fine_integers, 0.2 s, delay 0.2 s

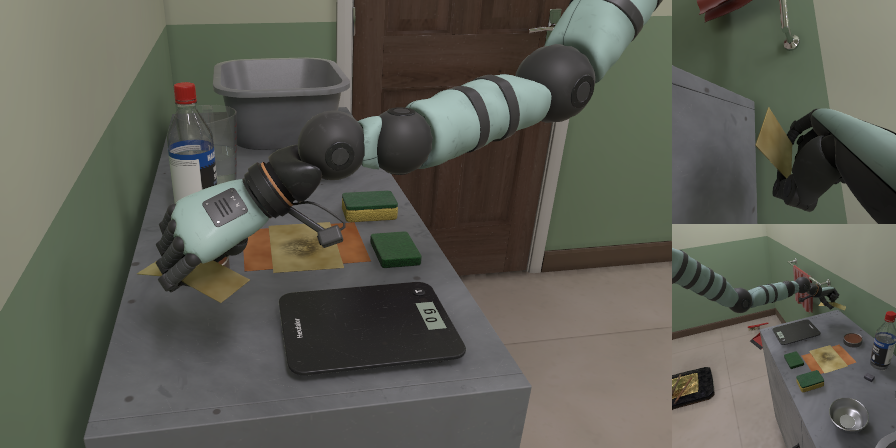R 743 -68 107, 32 -56 -76, 92 36 11, 2, tips 15 34 108, 22 57 109, 5 44 71, -11 41 63, -27 38 57. Base. Camera 880 544 480, -44 -78 -45, -87 49 1
74322,-6759,10682,14361,20207,-3889,170,1542,3371,10829,2177,5685,10898,500,4397,7065,-1143,4069,6266,-2716,3790,5669,0,0,0

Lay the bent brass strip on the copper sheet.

74307,-6754,12368,14363,20209,-3890,36,1551,3438,10818,2202,5690,10810,500,4403,7098,-1147,4000,6323,-2717,3797,5809,0,11,-1
